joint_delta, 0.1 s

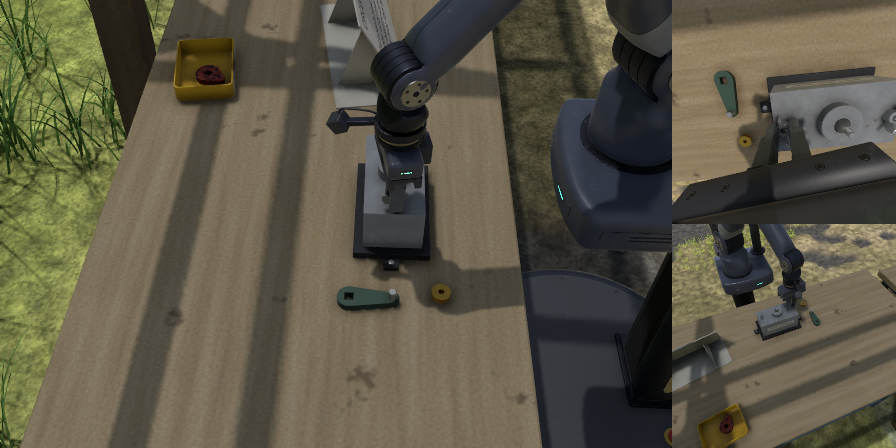R joints -23 35 98 0 47 -168, 440 162 112, 1 0 -100, 20 -98 0, 17. Torso joints 564. Base. Camera 471 964 958, 5 -66 -75, -100 -6 -1

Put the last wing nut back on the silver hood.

R501506501500493500483 B500500500
